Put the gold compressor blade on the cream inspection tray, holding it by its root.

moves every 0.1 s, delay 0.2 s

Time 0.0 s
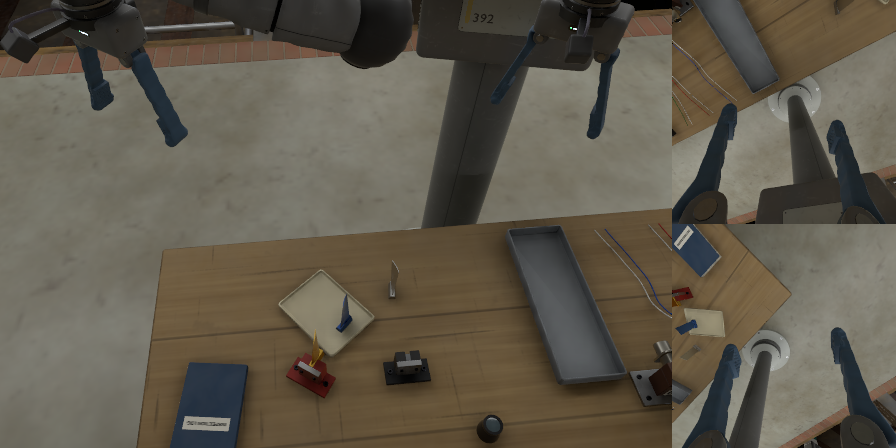C553 R430623387500600500415500552124e508587390 L572628395500600500415500552124e653574376

hold
R501502492
R503504481499500501492
R507509464497500502500
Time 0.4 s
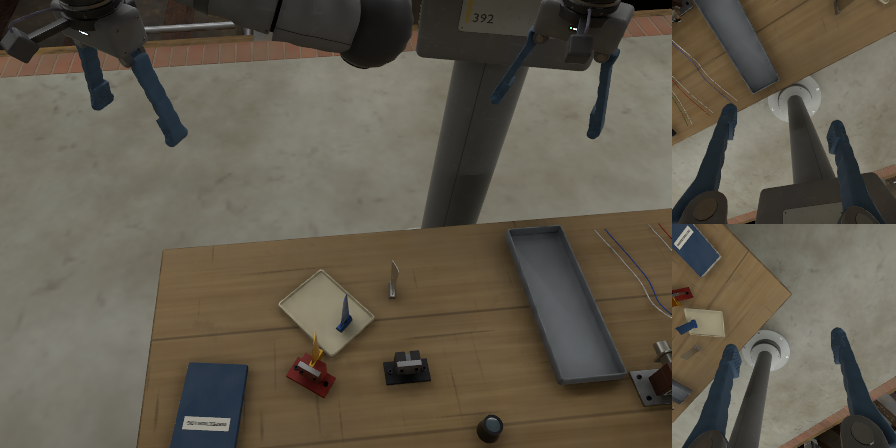C553 R430623387500600500415500552124e508587390 L572628395500600500415500552124e653574376

R512514450495499503488
R519519441493499504500
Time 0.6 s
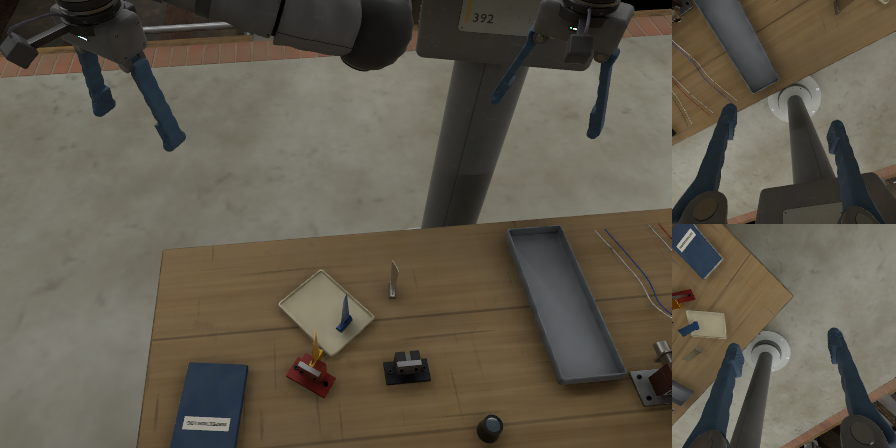C553 R431624382499600499415500552116e509589389 L572628395500600500415500552124e653574376

R526524438491499505485
R533527440490499505500
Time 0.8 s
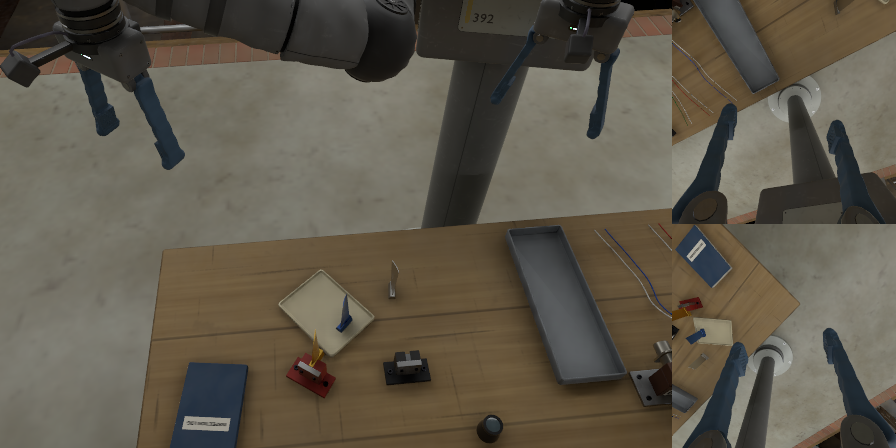C553 R432626376497600497415500552104e509592389 L572628395500600500415500552124e653574376

R538530443489498506486
R543531448488498506500
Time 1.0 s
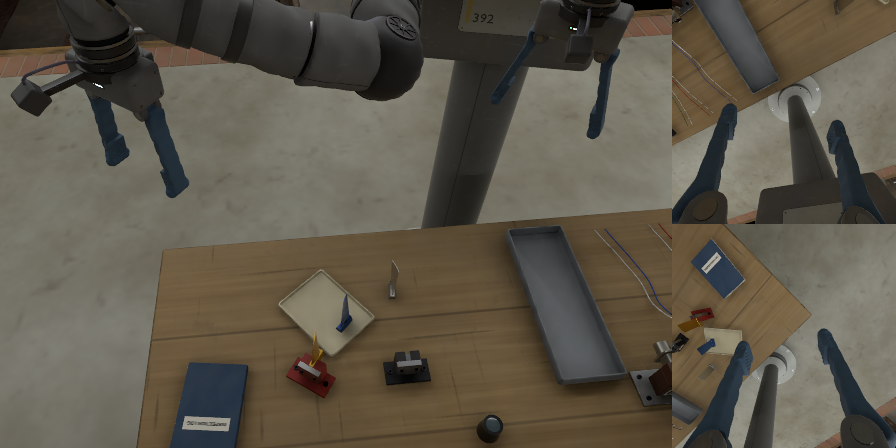C553 R438630363494599491414499552090e514603388 L572628395500600500415500552124e653574376

R547533452488498506487
R551534457488498506500
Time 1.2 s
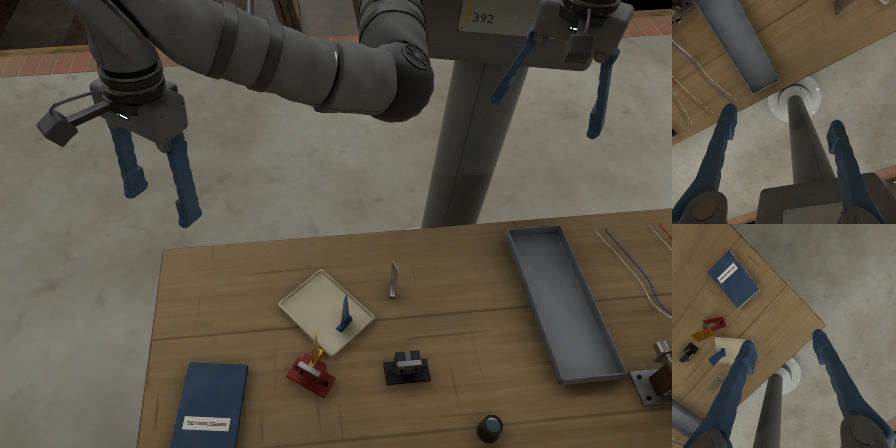C553 R443634357491599487414499551078e517607388 L572628395500600500415500552124e653574376

R553535462489498505500e531565520
R544528472491499504500e522554519
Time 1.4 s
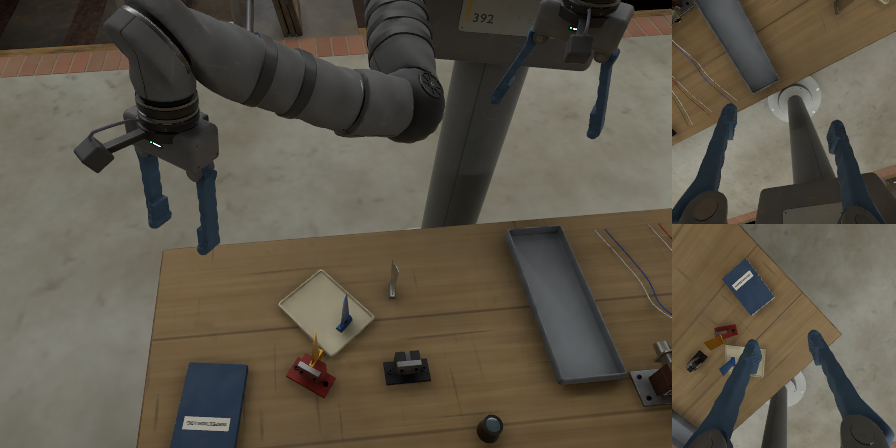C553 R452641347487597479413499550065e524623390 L572628395500600500415500552124e653574376

R529518483e508538514
Re495524509
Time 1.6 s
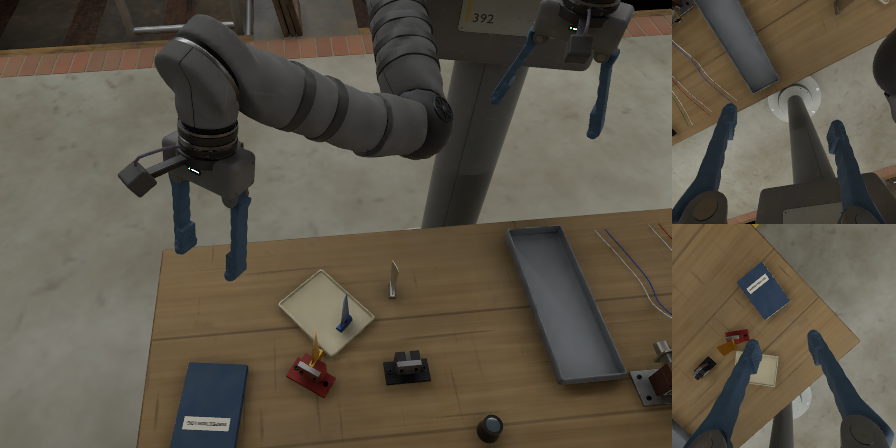C553 R461646342484595473413499549065e529633394 L572628395500600500415500552124e653574376

R513509494497499500494e492525510
R528517490496499502500e497539518
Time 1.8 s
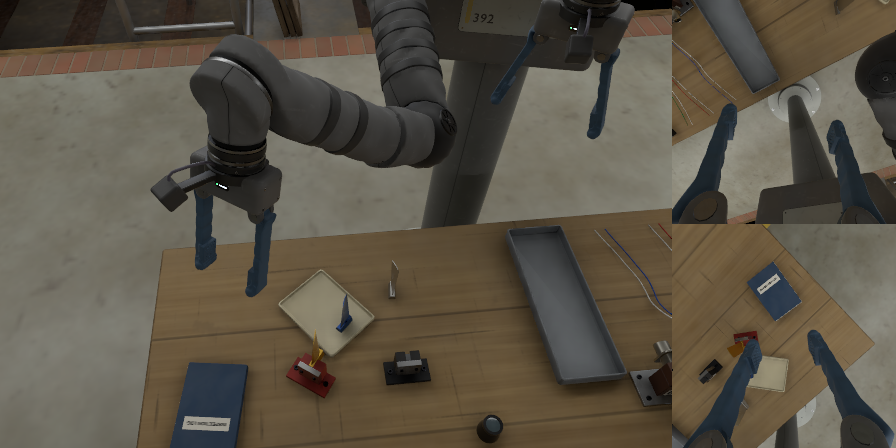C553 R464648340483594472413499549065e530636395 L572628395500600500415500552124e653574376

R545528486494499503500e504551528
R557536486494499503500e507556535
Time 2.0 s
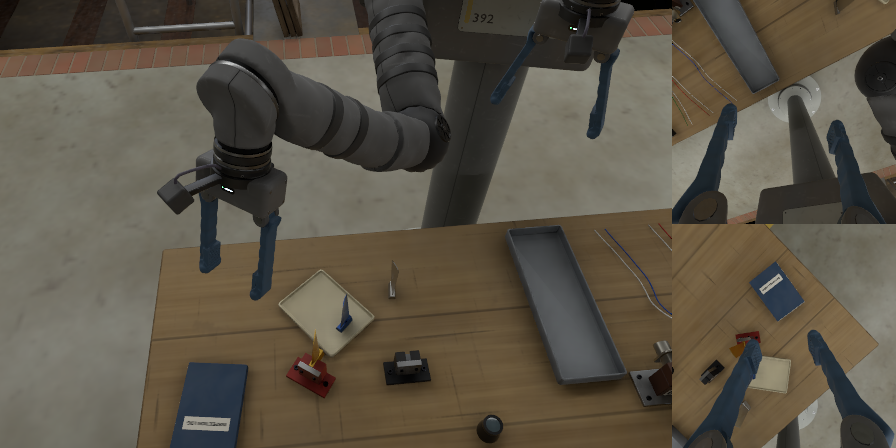C553 R465649340483594470413500549065e528640396 L572628395500600500415500552124e653574376

R559541491e506554538
R558545496e501551539
